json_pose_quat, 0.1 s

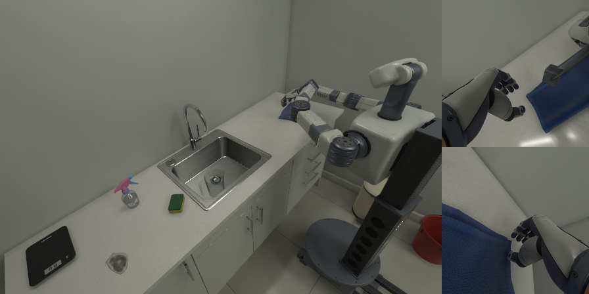R 853 -305 944, 29 -21 -93, 94 22 25, 30, tips 15 24 124, 21 69 125, 4 69 125, -12 69 121, -28 72 110. L 701 -114 1028, 18 7 -98, -92 -34 -19, 41, tips 15 -19 125, 21 -75 125, 4 -75 125, -12 -76 122, -28 -78 109. Camera -284 906 1755, 72 -32 -61, -48 -87 -12
{"right": {"position": [0.853, -0.305, 0.944], "rotation": [0.181, 0.625, 0.759, 0.012], "gripper": 0.030, "thumb": [0.015, 0.024, 0.124], "index": [0.021, 0.069, 0.125], "middle": [0.004, 0.069, 0.125], "ring": [-0.012, 0.069, 0.121], "little": [-0.028, 0.072, 0.110]}, "left": {"position": [0.701, -0.114, 1.028], "rotation": [0.079, -0.818, 0.568, -0.053], "gripper": 0.041, "thumb": [0.015, -0.019, 0.125], "index": [0.021, -0.075, 0.125], "middle": [0.004, -0.075, 0.125], "ring": [-0.012, -0.076, 0.122], "little": [-0.028, -0.078, 0.109]}}

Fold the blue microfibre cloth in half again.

{"right": {"position": [0.857, -0.303, 0.952], "rotation": [0.196, 0.618, 0.760, 0.031], "gripper": 0.041, "thumb": [0.015, 0.018, 0.124], "index": [0.021, 0.075, 0.125], "middle": [0.004, 0.075, 0.125], "ring": [-0.012, 0.076, 0.122], "little": [-0.028, 0.078, 0.110]}, "left": {"gripper": 0.042, "thumb": [0.015, -0.018, 0.125]}}
